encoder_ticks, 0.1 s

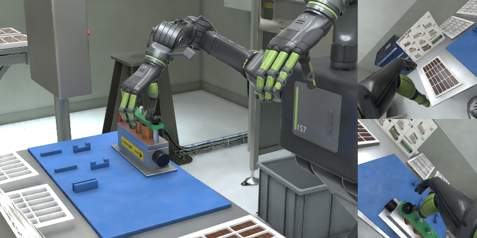R joints 138 67 -117 119 91 -67 39, 448 -261 162, 0 -1 -100, 97 24 0, 39, tips 11 25 123, 23 78 125, 7 79 125, -10 40 66, -22 39 60. L joints -3 137 47 108 122 -77 47, 374 208 342, 0 0 -100, -100 0 0, 96, tips 15 12 123, 21 -106 124, 4 -106 125, -13 -107 122, -28 -104 102. Torso joints 359. Base. Camera 1031 991 625, -46 -83 -32, -87 49 -1
3621,2809,711,3404,3082,1283,2487,39,11,25,123,23,78,125,7,79,125,-10,40,66,-22,39,60,2018,3608,2580,3275,3438,1173,2588,96,15,12,123,21,-106,124,4,-106,125,-13,-107,122,-28,-104,102,359,0,0,2048

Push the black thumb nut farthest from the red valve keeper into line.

3629,2815,714,3433,3081,1272,2511,67,22,-5,124,24,78,125,7,79,125,-10,40,66,-21,39,60,2023,3605,2580,3278,3439,1171,2589,96,15,12,123,21,-106,124,4,-106,125,-13,-107,122,-28,-104,102,359,0,0,2048
